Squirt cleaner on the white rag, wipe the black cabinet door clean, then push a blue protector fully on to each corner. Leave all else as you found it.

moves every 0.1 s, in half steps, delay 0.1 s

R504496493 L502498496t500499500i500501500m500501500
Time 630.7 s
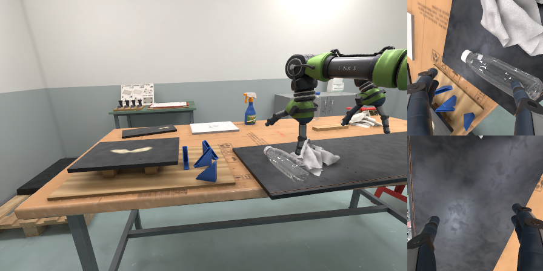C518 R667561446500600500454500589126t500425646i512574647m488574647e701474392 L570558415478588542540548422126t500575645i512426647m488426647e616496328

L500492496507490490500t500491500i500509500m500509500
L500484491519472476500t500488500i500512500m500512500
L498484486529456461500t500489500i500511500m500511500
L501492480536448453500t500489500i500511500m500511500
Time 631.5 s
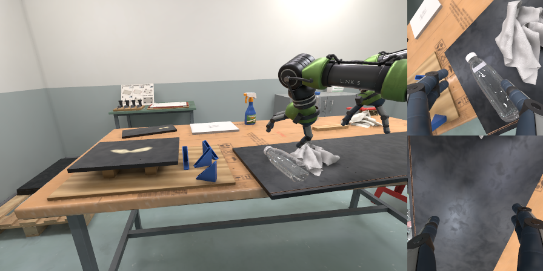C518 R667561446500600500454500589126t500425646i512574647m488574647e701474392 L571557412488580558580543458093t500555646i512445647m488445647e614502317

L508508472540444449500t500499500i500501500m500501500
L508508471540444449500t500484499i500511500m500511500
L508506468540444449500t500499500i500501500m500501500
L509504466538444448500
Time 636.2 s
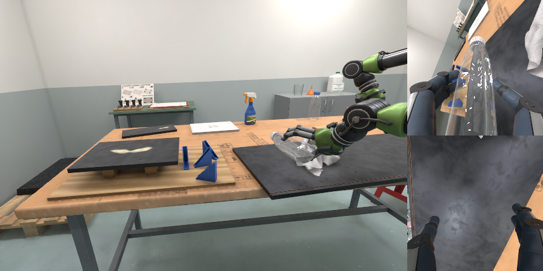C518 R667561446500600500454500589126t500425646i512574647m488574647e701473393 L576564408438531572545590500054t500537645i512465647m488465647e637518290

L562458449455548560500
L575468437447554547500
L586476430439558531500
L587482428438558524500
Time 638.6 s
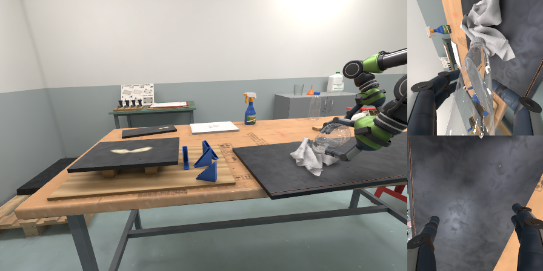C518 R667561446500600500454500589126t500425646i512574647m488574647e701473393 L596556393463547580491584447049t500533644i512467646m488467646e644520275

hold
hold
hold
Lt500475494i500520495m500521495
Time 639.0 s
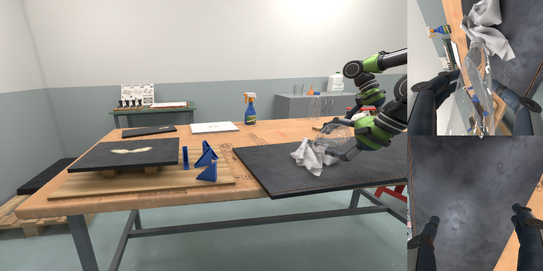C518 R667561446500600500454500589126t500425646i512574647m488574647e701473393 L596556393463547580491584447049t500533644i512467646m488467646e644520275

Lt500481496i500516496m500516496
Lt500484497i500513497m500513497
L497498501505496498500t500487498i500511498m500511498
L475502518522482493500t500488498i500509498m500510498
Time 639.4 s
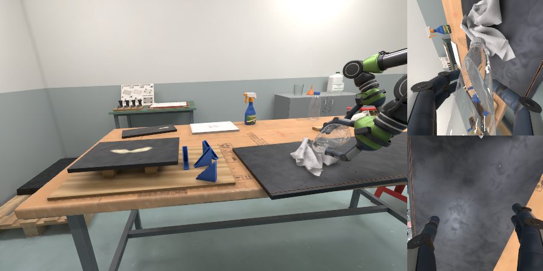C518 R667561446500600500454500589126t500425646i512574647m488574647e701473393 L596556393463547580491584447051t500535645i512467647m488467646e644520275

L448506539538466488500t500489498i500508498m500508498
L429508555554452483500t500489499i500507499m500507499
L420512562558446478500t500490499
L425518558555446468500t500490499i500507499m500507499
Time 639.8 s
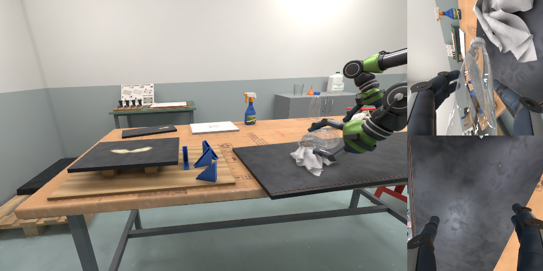C518 R667561446500600500454500589126t500425646i512574647m488574647e701473393 L588557399451533581505593464053t500536645i512466647m488466646e643520278

L434526549548450455500t500490499i500506499
L447532538542458441500m500506499
L458538530535464432500t500490499
L468538522530472425500
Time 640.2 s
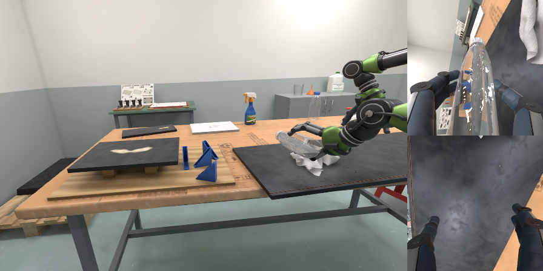C518 R667561446500600500454500589126t500425646i512574647m488574647e701473393 L577562407438527573534594495054t500537646i512466647m488466646e639519286

L476540517525478421500
L481538510523484417500
L486536506519490415500i500506499
L487532503518496417500
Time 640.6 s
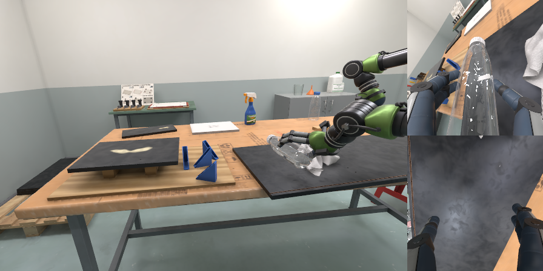C518 R667561446500600500454500589126t500425646i512574647m488574647e701473393 L573569410444543570570570513054t500538646i512466647m488466646e634517293

L491532500518498417500
L495530497518500417500
L495528497516500421500
L495530497515500431500
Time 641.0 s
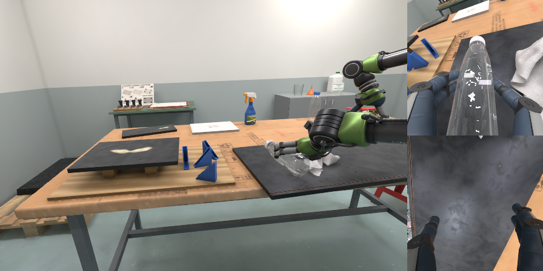C518 R667561446500600500454500589126t500425646i512574647m488574647e701473393 L572576410466558574593530519054t500537646i512465647m488466647e626515298

L496528498512500446500
L499520497509500466500
hold
hold
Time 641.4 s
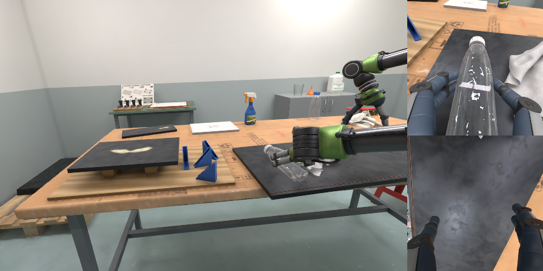C518 R667561446500600500454500589126t500425646i512574647m488574647e701473392 L572580411483560578598501520054t500537646i512465647m488465647e617510304

hold
hold
hold
L503498499t500495499i500503499m500503499
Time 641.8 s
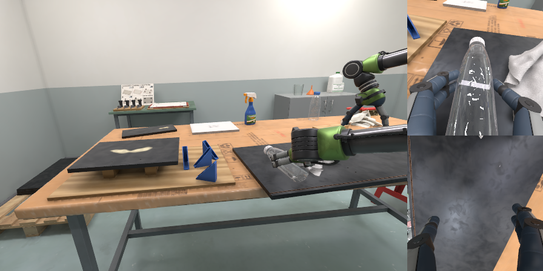C518 R667561446500600500454500589126t500425646i512574647m488574647e701473392 L572580410484560579598500520054t500537646i512465647m488465647e616509304

Lt500499500i500501500m500501500
L501498498t500502500i500499500m500499500
Lt500503500i500498500m500498500
Lt500503500i500496500m500496500
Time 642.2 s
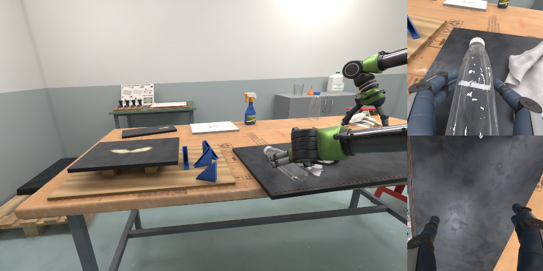C518 R667561446500600500454500589126t500425646i512574647m488574647e701473392 L572581411484560578598500520058t500539646i512464647m488464647e616509305

Lt500507500i500492500m500492500
Lt500512499i500489500m500489500
Lt500509500m500491500
Lt500504500
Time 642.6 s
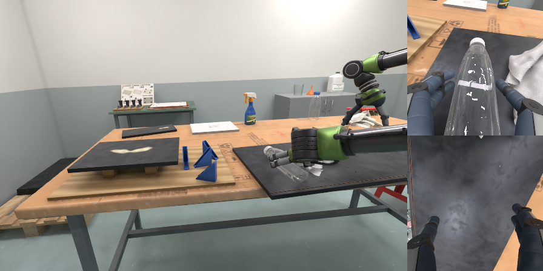C518 R667561446500600500454500589126t500425646i512574647m488574647e701473392 L572581410484560578598500520077t500548646i512455647m488455647e616509305

hold
L505480496
L505448491
L507416490498498499500
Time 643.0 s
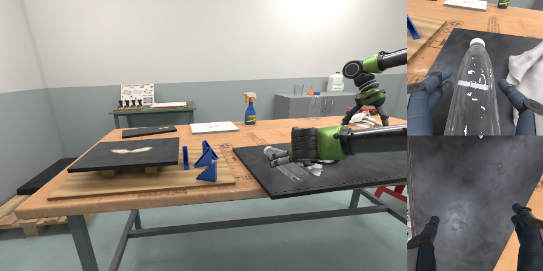C518 R667561446500600500454500589126t500425646i512574647m488574647e701473393 L572579410484560578598500520082t500550646i512452647m488451647e616509304

L510396494496494495500
L523398507489486487500
L539414529479472476500
L557438547471460465500
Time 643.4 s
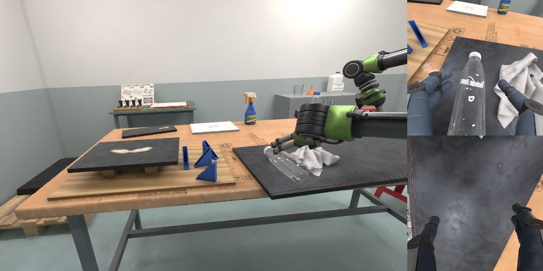C518 R667561446500600500454500589126t500425646i512574647m488574647e701473393 L574565410483563575597497525082t500550646i512452647m488451647e621513299

L572464557466452457500
L582484558465448455500
L586498556465446455500
L589506550465444455500
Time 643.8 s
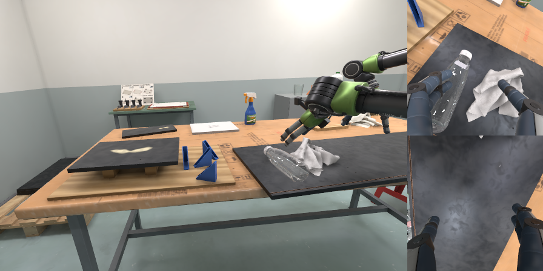C518 R667561446500600500454500589126t500425646i512574647m488574647e701473393 L584560419482580557585484550082t500550646i512452647m488451647e625512303

L591510547464444452500
L592512545466442453500
L593514542466442453500
L579512534472452463500
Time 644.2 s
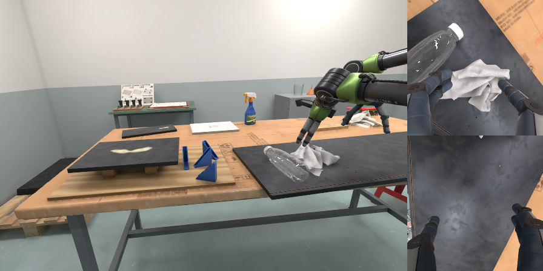C518 R667561446500600500454500589126t500425646i512574647m488574647e701473392 L598562426490593535560477577082t500550646i512452647m488451647e627509312

L552506522482468475500
hold
L509498500
hold
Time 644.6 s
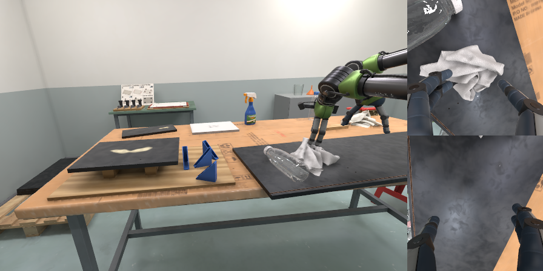C518 R667561447500600500454500589126t500425646i512574647m488574647e701473392 L606564430498597524542479588082t500550646i512452647m488451647e629506319

hold
L502530496t500496500i500504500m500504500
L501562498i500505500m500505500
L502584496t500496500i500505500m500505500
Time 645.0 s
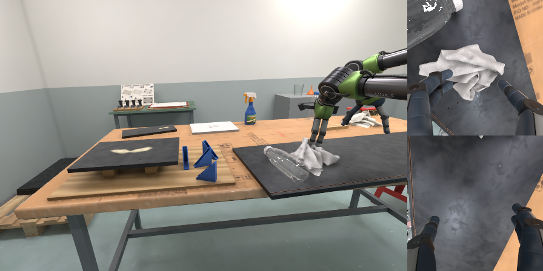C518 R667561446500600500454500589126t500425646i512574647m488574647e701473392 L607566430498597524542479588078t500548646i512453647m488453647e629506319

L499586497t500496500i500505500m500505500
L500582496t500496500i500505500m500505500
L500576496t500495500i500505500m500505500
L500552496t500495500i500505500m500505500
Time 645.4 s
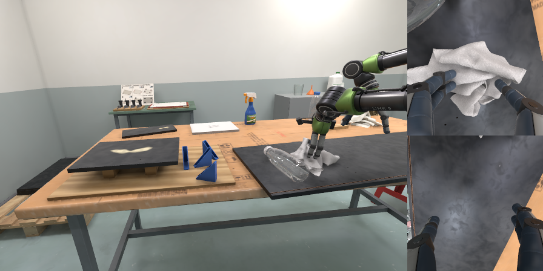C518 R667561446500600500454500589126t500425646i512574647m488574647e701473392 L607580430498597524542479588067t500544646i512459647m488459647e628504322

L502528496t500495500i500505500m500505500
Lt500495500i500505500m500505500
Lt500495500i500505500m500505501
Lt500495500i500505500m500504501
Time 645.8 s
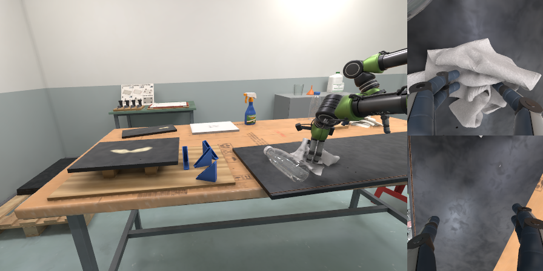C518 R667560446500600500454500589126t500425646i512574647m488574647e701473392 L606584430498597524542479588055t500538646i512465647m488467646e627502324

Lt500495500i500505500m500504501
Lt500495500i500505500m500503501
L503504495t500495500i500505500m500503501
Lt500494500i500505500m500503501
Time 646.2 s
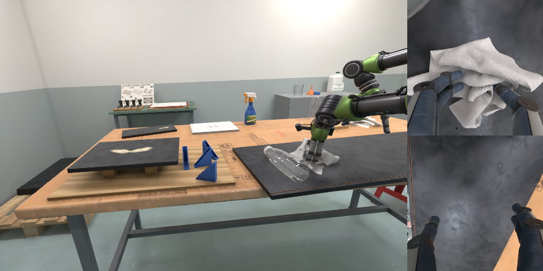C518 R667561446500600500454500589126t500425646i512574647m488574647e701473393 L606584430498597524542479588043t500532646i512471647m488473646e627502325

Lt500494500i500505500m500503501
Lt500494500i500505500m500503501
Lt500494500i500505500m500503501
Lt500494500i500505500m500503501
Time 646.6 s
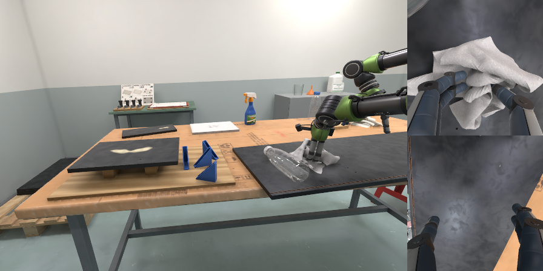C518 R667561446500600500454500589126t500425646i512574647m488574647e701473393 L606585430498597524542479588030t500525646i512477647m488479646e627502324

Lt500494500i500505500m500503501
Lt500494500i500505500m500503501
Lt500494500i500505500m500503501
Lt500494500i500505500m500503501
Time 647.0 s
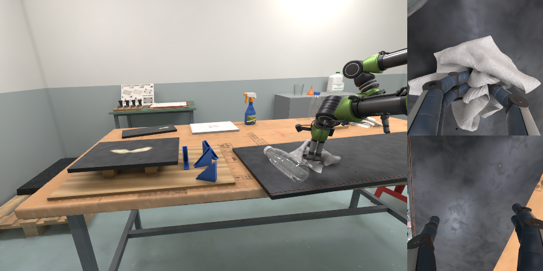C518 R667561446500600500454500589126t500425646i512574647m488574647e701473393 L606585430498597524542479588017t500518646i512483647m488484646e627502324

Lt500494500i500505500m500503501
Lt500494499i500505500m500504500
Lt500493499i500505500m500504500
Lt500494500i500505500m500504501
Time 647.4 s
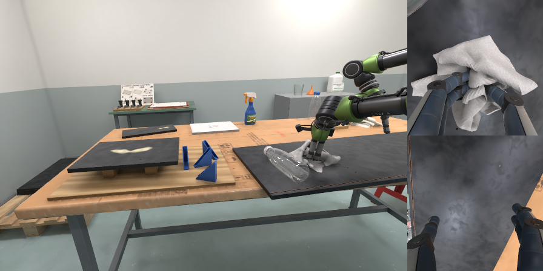C518 R667561446500600500454500589126t500425646i512574647m488574647e701473393 L606585430498597524542479588005t500511646i512488647m488489646e627502324

Lt500495500i500505500m500504501
Lt500494499i500506499m500504500
Lt500493499i500506499m500506499
Lt500498499i500507499
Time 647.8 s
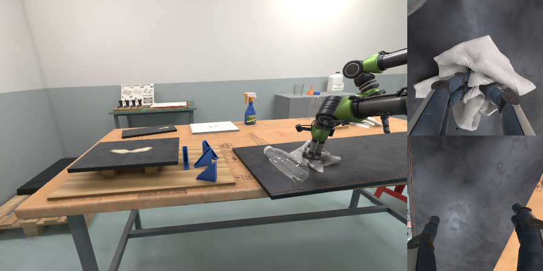C518 R667561446500600500454500589126t500425646i512574647m488574647e701473392 L607585430498597524542479588000t500508647i512491647m488492647e627502324

Lm500506500
Lt500488495i500508496m500507497
Lt500476488i500516492m500515492
Lt500467480i500523487m500522487
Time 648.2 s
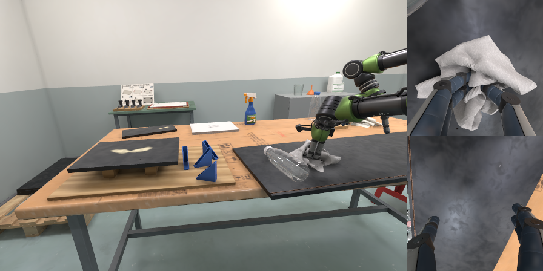C518 R667561446500600500454500589126t500425646i512574647m488574647e701473392 L607585430498597524542479588000t500509647i512493648m488494647e627502324

Lt500467478i500525485m500524486
Li500525486
hold
Lm500523487
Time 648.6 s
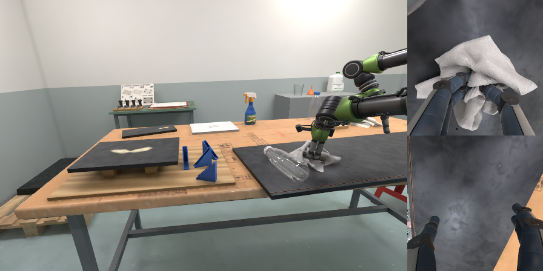C518 R667561446500600500454500589126t500425646i512574647m488574647e701473392 L607585430498597524542479588000t500507646i512494647m488494647e627502324

hold
hold
hold
hold
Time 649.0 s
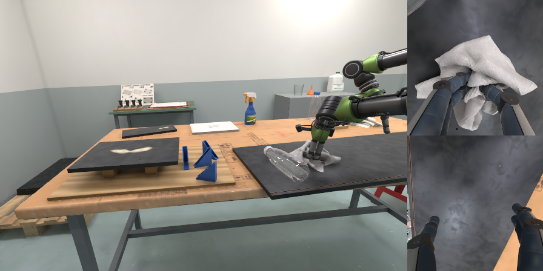C518 R667561446500600500454500589126t500425646i512574647m488574647e701473392 L607585430498597524542479588000t500507646i512494647m488494647e627502324

hold
hold
hold
hold
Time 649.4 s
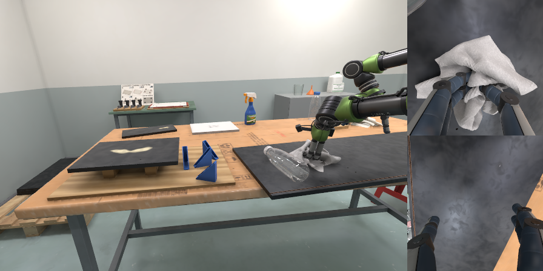C518 R667561446500600500454500589126t500425646i512574647m488574647e701473392 L607585430498597524542479588000t500507646i512494647m488494647e627502324

L501454498
L501408498
L501370498
L501358494
